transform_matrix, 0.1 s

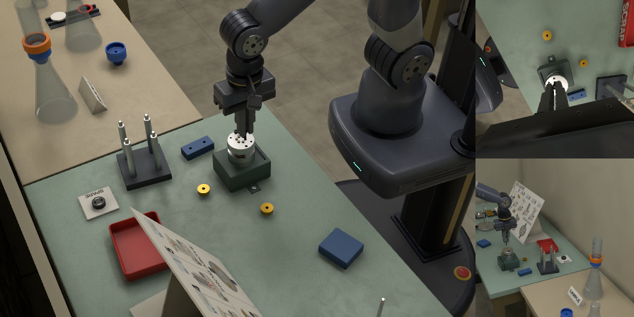R 416 27 151, 0 0 -100, 99 14 0, 7. Base. Camera 741 886 1009, -24 -66 -72, -93 36 -2
matrix: -0.141 0.990 0.003 0.416 0.990 0.141 0.003 0.027 0.003 0.003 -1.000 0.151; gripper: 0.007
base: 0.000 0.000 0.000

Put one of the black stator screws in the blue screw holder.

matrix: -0.184 0.983 0.002 0.424 0.983 0.184 0.003 0.005 0.002 0.002 -1.000 0.167; gripper: 0.001
